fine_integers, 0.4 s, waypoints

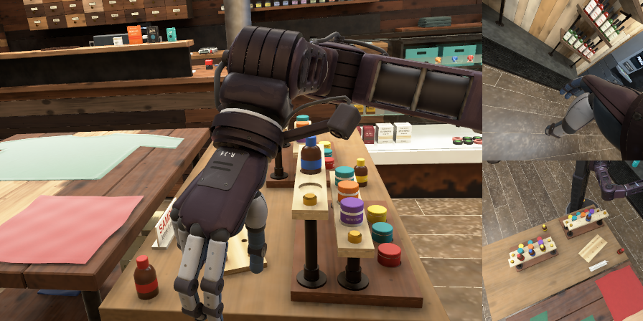R 513 -245 259, 2 0 -100, 91 41 2, 62, tips 12 2 104, 20 77 105, 5 76 106, -8 33 55, -18 33 50. Base. Camera 648 8 477, -48 -81 -34, -84 54 -7
51350,-24495,25915,16923,26305,180,6230,1244,164,10448,2025,7666,10547,509,7641,10556,-841,3347,5549,-1778,3256,4990,0,0,0

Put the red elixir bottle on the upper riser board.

53915,-39512,20126,22979,21299,17,6211,1253,150,10444,2015,7718,10521,509,7625,10555,-851,3338,5457,-1804,3302,4942,-15,-9,-1
